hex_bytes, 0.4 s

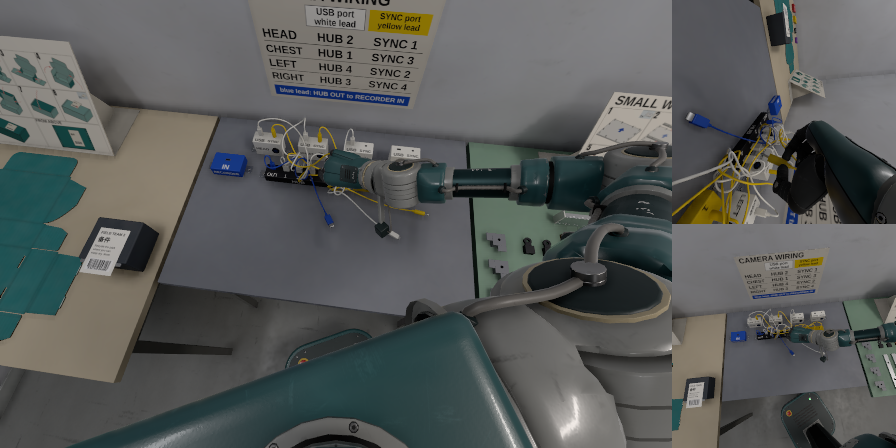R 5 597 414, -5 72 69, -100 -9 2, 0, tips 18 36 106, 19 56 108, 6 45 63, -10 43 56, -22 42 51. Base. Head -18 65. Camera 741, 0 91 41, 100 0 0

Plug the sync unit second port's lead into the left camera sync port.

4F65BAA207E94FC824FEA80C84F7CE80C7C07C3800800800800800800800800800800800800800800
